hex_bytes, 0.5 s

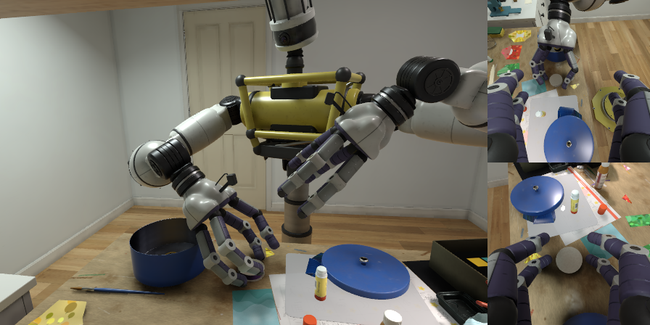R 23 386 588, 66 69 -30, -42 0 -91, 85, tips 29 -55 235, 29 55 234, -29 55 234, -29 -56 235. L 134 204 630, -70 69 18, 26 0 97, 202, tips 30 117 234, 29 -117 235, -29 -117 235, -29 117 235. Camera 430, 0 24 97, 100 2 0

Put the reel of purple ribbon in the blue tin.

7FB801804800800800B5D8008B38028007438028007498018008BA801800800800800800800002800800800800800800800800800800800800
